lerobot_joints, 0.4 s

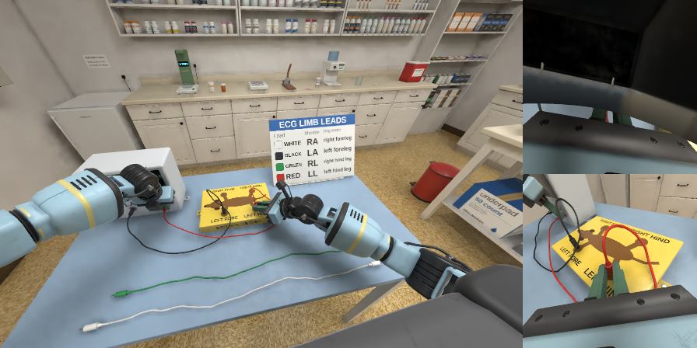R joints 53 36 -49 96 -124 31 -10, 587 -108 61, 61 64 -46, 73 -69 1, 12. L joints 100 29 -97 66 -110 63 -139, 671 233 58, 35 5 -93, -5 -100 -7, 11. Torso joints 463. Base. Camera 161 -20 572, 75 -18 -63, -24 -97 0
{"right_j1.pos": 52.7, "right_j2.pos": 36.3, "right_j3.pos": -48.7, "right_j4.pos": 96.0, "right_j5.pos": -124.3, "right_j6.pos": 31.3, "right_j7.pos": -9.5, "right_grip.pos": 11, "left_j1.pos": 99.7, "left_j2.pos": 28.6, "left_j3.pos": -96.8, "left_j4.pos": 66.1, "left_j5.pos": -110.1, "left_j6.pos": 62.5, "left_j7.pos": -139.4, "left_grip.pos": 10, "t1.pos": 463.3, "forward.pos": 0.0, "left.pos": 0.0, "turn_left.pos": 0.0}

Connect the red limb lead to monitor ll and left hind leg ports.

{"right_j1.pos": 52.5, "right_j2.pos": 36.2, "right_j3.pos": -48.4, "right_j4.pos": 96.0, "right_j5.pos": -124.5, "right_j6.pos": 31.2, "right_j7.pos": -9.0, "right_grip.pos": 27, "left_j1.pos": 99.5, "left_j2.pos": 28.5, "left_j3.pos": -96.8, "left_j4.pos": 65.9, "left_j5.pos": -110.1, "left_j6.pos": 62.4, "left_j7.pos": -139.5, "left_grip.pos": 28, "t1.pos": 463.8, "forward.pos": 0.0, "left.pos": 0.0, "turn_left.pos": 0.0}
